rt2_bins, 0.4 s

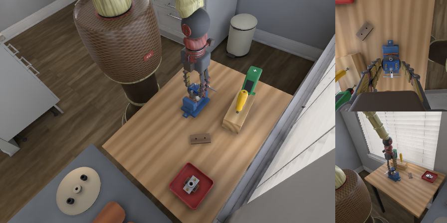R 511 -17 133, -1 0 -100, -100 -6 1, 64. Camera 840 -403 737, -46 31 -83, 71 70 -13

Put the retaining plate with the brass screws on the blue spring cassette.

0 130 126 159 128 128 128 132
